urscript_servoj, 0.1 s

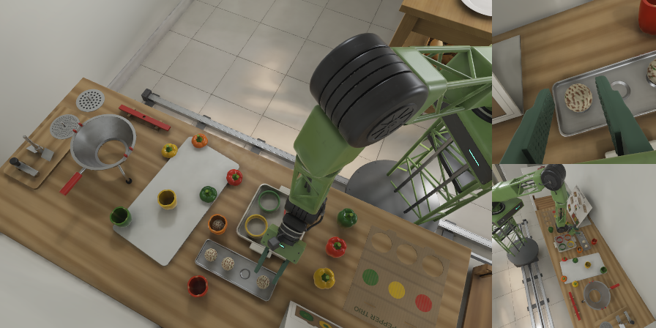R joints -14 61 124 151 59 -3, 819 289 66, 58 57 -57, 70 -71 0, 47. Torso joints 870. Base. Camera 908 403 1055, -11 -43 -90, -97 24 1
servoj([-0.2385, 1.0608, 2.1571, 2.6276, 1.0240, -0.0443])
rq_move(141)
set_torso([0.870])
set_base([0.000, 0.000, 0.0000])

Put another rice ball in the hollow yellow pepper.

servoj([-0.2502, 1.0868, 2.1235, 2.6358, 1.0182, -0.0388])
set_base([0.000, 0.000, -0.0003])
